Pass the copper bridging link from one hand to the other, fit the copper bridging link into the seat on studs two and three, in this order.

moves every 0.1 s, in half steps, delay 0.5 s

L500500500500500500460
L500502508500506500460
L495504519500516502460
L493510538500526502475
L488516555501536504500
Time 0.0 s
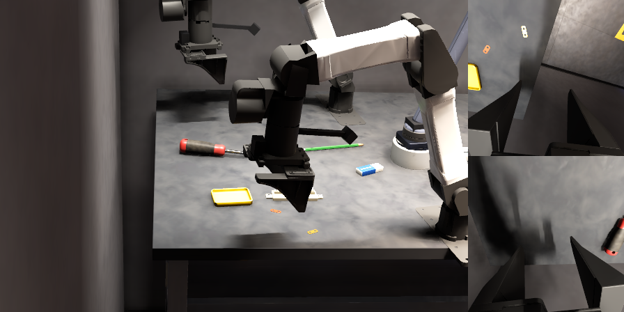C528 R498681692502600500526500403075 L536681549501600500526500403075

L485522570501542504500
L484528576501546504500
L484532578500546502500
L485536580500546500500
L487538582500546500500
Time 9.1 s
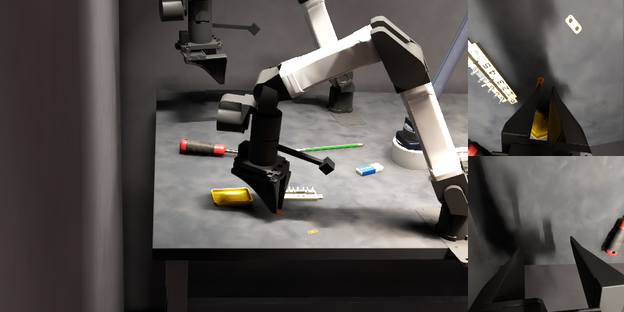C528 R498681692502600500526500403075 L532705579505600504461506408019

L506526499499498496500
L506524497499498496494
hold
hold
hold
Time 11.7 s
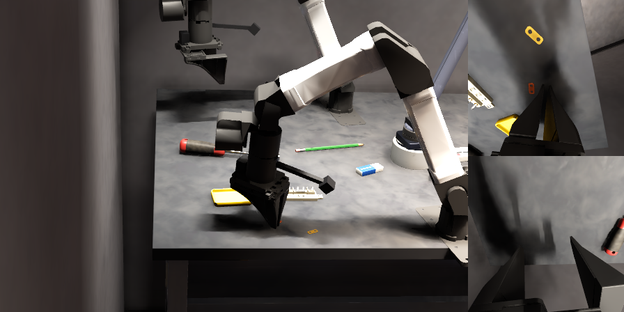C528 R498681692502600500526500403075 L530707565503599511453512412007

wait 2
R500500500
L498496500498500500510
L494488513498500502500
L492484520496496503500
L493488526492492500500
L495492529487486496500
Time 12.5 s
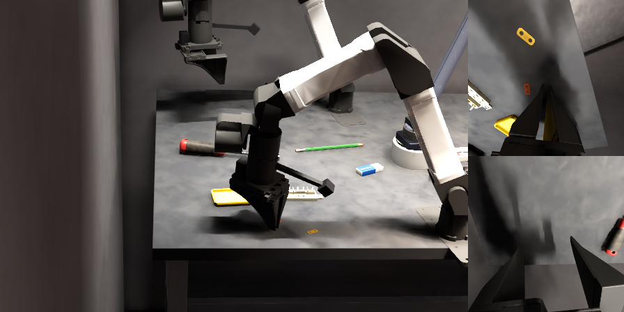C528 R498681692502600500526500403075 L530707565503599512452512413008

L496498531485482495500
L499508527487482494500
L503518518
L505526507497494494500
L507532505
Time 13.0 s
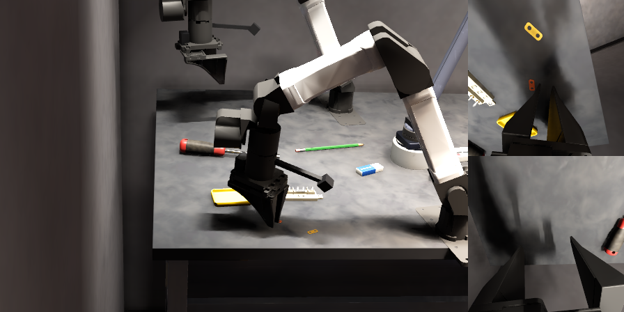C528 R498681692502600500526500403075 L530706569503599510455510411018

L507534505499500494500
L507534503499500494494
hold
hold
L506534497499500496500
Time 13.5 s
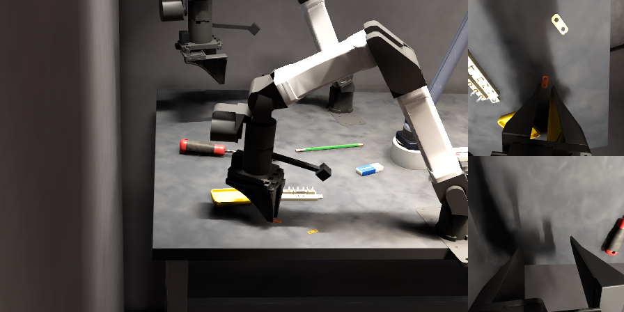C528 R498681692502600500526500403075 L529708573505600504464506407018

L506534499499500496497
hold
L506542497499500494500
L509556496499500492500
L510564500500500492500
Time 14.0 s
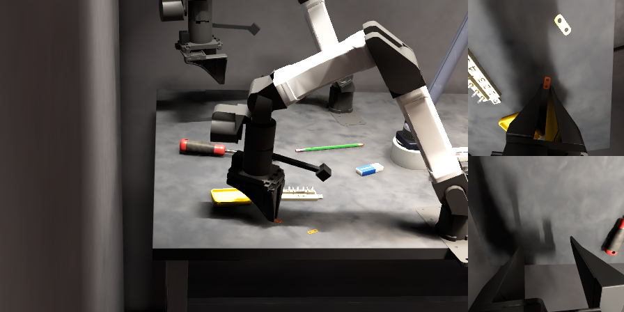C528 R498681692502600500526500403075 L530707573506600504464506407012

L511564502
L511564502
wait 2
L506540501499502494500
L502518498497500496500
L499504494498500498500
L497492494498500500500
L493478497
L489470498499500504500
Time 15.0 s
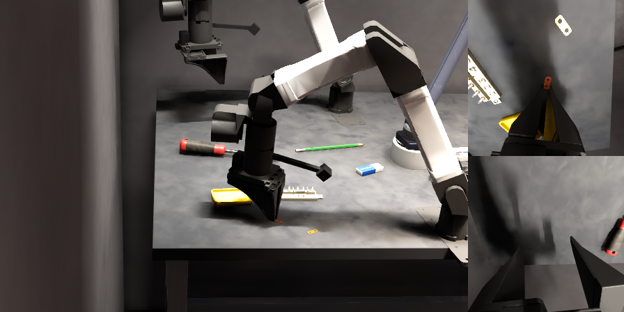C528 R498681692502600500526500403075 L530708574506600504463506407009

L492474500
hold
L495490497500500502500
L495492497
L496492499
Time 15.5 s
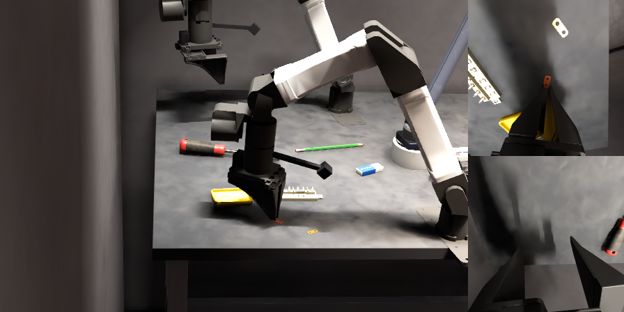C528 R498681692502600500526500403075 L530705573506600503464505407008

L500500500500500500509
L506504499498500500500
L516508497494500503500
L520516496
L518524499496500499500
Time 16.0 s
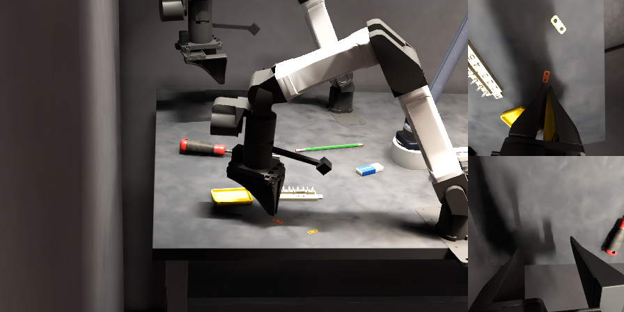C528 R498681692502600500526500403075 L530704573506600503463505407008

L510528498495500497500
L505528493493500497500
L503524481493500497500
L502522467491502498500
L503522461489502498500
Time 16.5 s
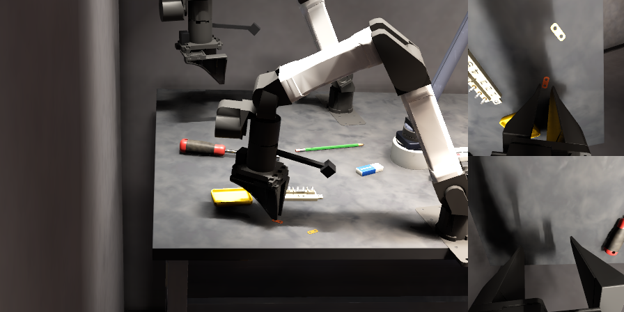C528 R498681692502600500526500403075 L532706572505600501463503407017

L502522455
L503522451489500498500
L502522445489500498500
L501522439
L501524433
L498524427482502499500
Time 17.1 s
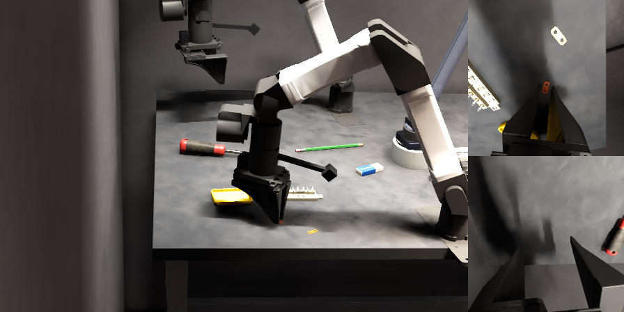C528 R498681692502600500526500403075 L532708571505600500463502407017

L497524421
L496524417
L496522413
L495522411476500501500
L498522425
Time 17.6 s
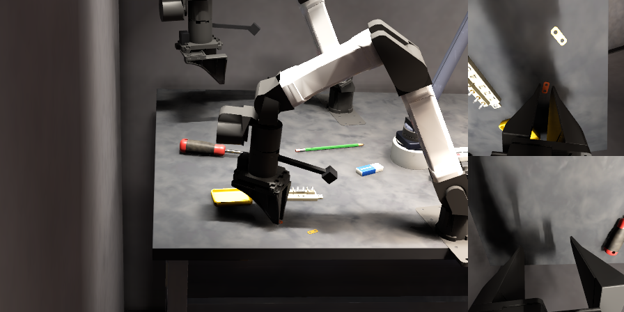C528 R498681692502600500526500403075 L532708571505600505463507407017

L499522451
L500522469
L501522475491502498500
L500522478
hold
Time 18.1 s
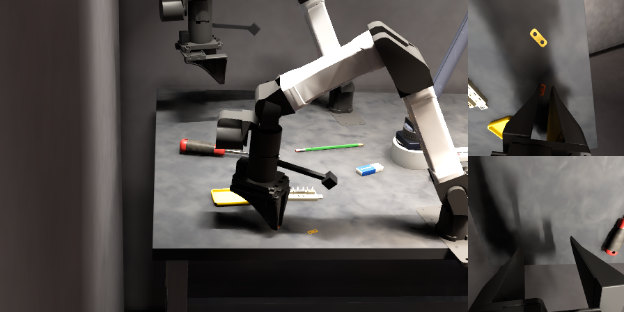C528 R498681692502600500526500403075 L531707563503600502464503407017

L501518482493500497483
L500502490496500499500
L499486504502500500500
L499486529511504496500
L497492549521506492500
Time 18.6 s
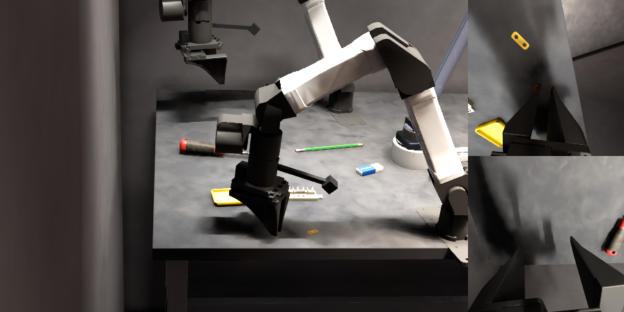C528 R498681692502600500526500403075 L531708561503600501463501407017

L498506545519506492500
L499518529
L500526508
L495528497498502500500
L491524487
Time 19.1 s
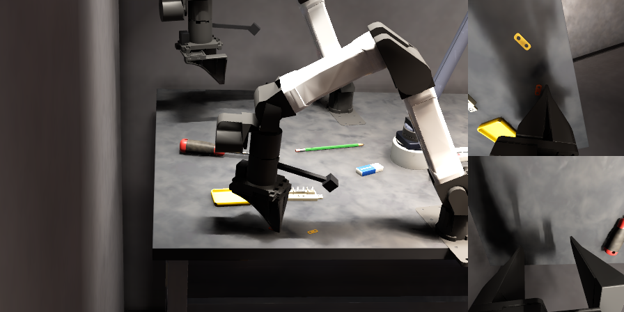C528 R498681692502600500526500403075 L531706563505600504462506408000

L489522472496502501500
L486522468
L485522462
L484522456
L480524451
L480524447
